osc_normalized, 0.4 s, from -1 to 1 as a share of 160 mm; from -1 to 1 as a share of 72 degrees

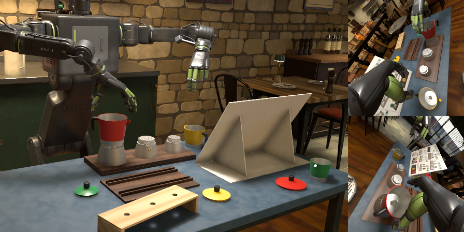R 478 -112 201, 2 -1 -100, 26 97 0, 96, tips 15 -19 119, 21 110 122, 4 114 121, -13 114 118, -28 111 97. L 470 251 252, -1 0 -100, -64 76 1, 44, tips 16 -17 124, 23 -76 125, 6 -76 125, -10 -40 66, -21 -39 60. Base. Camera 1705 -847 567, -75 61 -26, 62 78 6

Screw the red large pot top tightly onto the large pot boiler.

[-0.012, 0.007, -0.067, -0.002, 0.012, 0.584, -1.00, 0.000, 0.000, 0.000, 0.000, 0.000, 0.000, 0.000, 0.000, 0.000, 0.000, 0.000, 0.000, 0.000, 0.000, 0.000, 0.001, 0.000, 0.000, 0.000, 0.000, 0.000, 0.07, 0.000, 0.000, 0.000, 0.000, 0.000, 0.000, 0.000, 0.000, 0.000, 0.000, 0.000, 0.000, 0.000, 0.000, 0.000, 0.000, 0.000, 0.000]
